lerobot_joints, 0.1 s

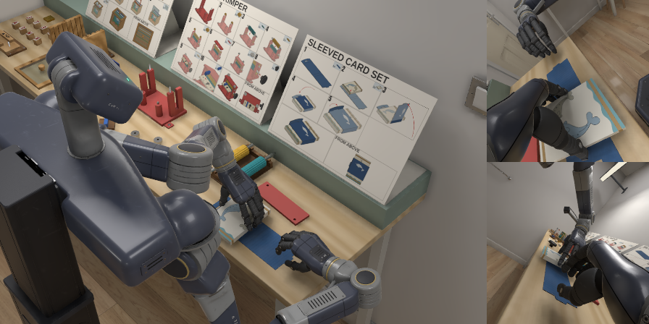R joints 68 27 -51 77 100 -108 -89, 385 -194 872, 0 67 -74, 1 74 67, 20, tips 15 29 124, 21 64 125, 4 64 125, -12 65 122, -27 67 109. L joints -60 89 116 95 -58 -89 -133, 410 4 850, 0 0 -100, 0 100 0, 96, tips 15 11 123, 21 -103 125, 4 -103 126, -13 -103 122, -28 -99 105. Torso joints 562. Base. Camera -353 -822 2067, 51 53 -67, 72 -69 -1
{"right_j1.pos": 67.9, "right_j2.pos": 26.5, "right_j3.pos": -51.2, "right_j4.pos": 77.4, "right_j5.pos": 100.5, "right_j6.pos": -108.3, "right_j7.pos": -88.7, "right_grip.pos": 21, "right_thumb_x.pos": 15.2, "right_thumb_y.pos": 29.4, "right_thumb_z.pos": 124.3, "right_index_x.pos": 21.0, "right_index_y.pos": 64.4, "right_index_z.pos": 125.2, "right_middle_x.pos": 4.1, "right_middle_y.pos": 64.2, "right_middle_z.pos": 125.5, "right_ring_x.pos": -12.4, "right_ring_y.pos": 65.0, "right_ring_z.pos": 121.8, "right_little_x.pos": -27.4, "right_little_y.pos": 67.2, "right_little_z.pos": 109.3, "left_j1.pos": -59.5, "left_j2.pos": 89.1, "left_j3.pos": 115.8, "left_j4.pos": 94.8, "left_j5.pos": -57.8, "left_j6.pos": -88.5, "left_j7.pos": -133.1, "left_grip.pos": 100, "left_thumb_x.pos": 15.0, "left_thumb_y.pos": 10.9, "left_thumb_z.pos": 123.4, "left_index_x.pos": 21.4, "left_index_y.pos": -103.2, "left_index_z.pos": 124.9, "left_middle_x.pos": 4.0, "left_middle_y.pos": -102.7, "left_middle_z.pos": 125.6, "left_ring_x.pos": -12.5, "left_ring_y.pos": -103.4, "left_ring_z.pos": 122.2, "left_little_x.pos": -27.5, "left_little_y.pos": -98.8, "left_little_z.pos": 105.1, "t1.pos": 562.1, "forward.pos": 0.0, "left.pos": 0.0, "turn_left.pos": 0.0}

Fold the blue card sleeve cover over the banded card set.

{"right_j1.pos": 67.8, "right_j2.pos": 26.1, "right_j3.pos": -51.4, "right_j4.pos": 77.0, "right_j5.pos": 99.9, "right_j6.pos": -108.1, "right_j7.pos": -89.4, "right_grip.pos": 21, "right_thumb_x.pos": 15.2, "right_thumb_y.pos": 29.4, "right_thumb_z.pos": 124.3, "right_index_x.pos": 21.0, "right_index_y.pos": 64.0, "right_index_z.pos": 125.7, "right_middle_x.pos": 4.1, "right_middle_y.pos": 64.1, "right_middle_z.pos": 125.5, "right_ring_x.pos": -12.5, "right_ring_y.pos": 65.3, "right_ring_z.pos": 121.8, "right_little_x.pos": -27.4, "right_little_y.pos": 67.0, "right_little_z.pos": 109.2, "left_j1.pos": -59.5, "left_j2.pos": 88.8, "left_j3.pos": 116.0, "left_j4.pos": 94.6, "left_j5.pos": -57.5, "left_j6.pos": -88.4, "left_j7.pos": -133.2, "left_grip.pos": 88, "left_thumb_x.pos": 16.0, "left_thumb_y.pos": -35.0, "left_thumb_z.pos": 125.4, "left_index_x.pos": 20.8, "left_index_y.pos": -82.2, "left_index_z.pos": 128.9, "left_middle_x.pos": 3.9, "left_middle_y.pos": -90.9, "left_middle_z.pos": 125.8, "left_ring_x.pos": -12.0, "left_ring_y.pos": -100.6, "left_ring_z.pos": 123.0, "left_little_x.pos": -27.4, "left_little_y.pos": -99.1, "left_little_z.pos": 105.8, "t1.pos": 562.1, "forward.pos": 0.0, "left.pos": 0.1, "turn_left.pos": 0.0}
